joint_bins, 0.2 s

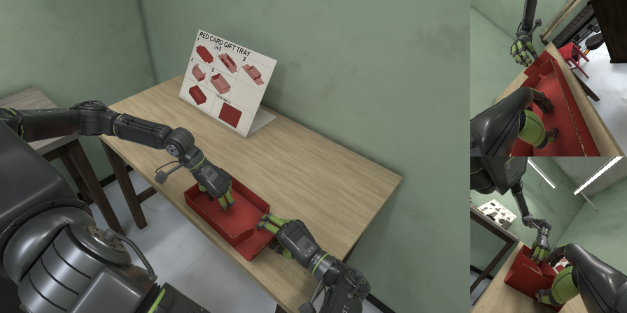R joints 25 63 -49 72 -15 77 64, 400 -285 875, 13 76 -64, 11 63 77, 53, tips 15 12 125, 23 80 125, 6 81 125, -10 41 66, -21 39 60. L joints 60 17 -82 95 62 -52 -15, 420 -93 838, 15 -1 -99, -5 100 -2, 36, tips 15 -21 124, 24 -72 126, 6 -72 125, -10 -40 66, -21 -39 59. Torso joints 430. Base. Camera 36 -467 1538, 56 45 -69, 62 -78 0

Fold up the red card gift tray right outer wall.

128 121 126 120 125 130 124 141 128 128 128 128 128 128 128 128 128 128 128 128 128 128 128 128 128 128 128 128 128 128 115 128 128 128 128 128 128 128 128 128 128 128 128 128 128 128 128 128 128 128
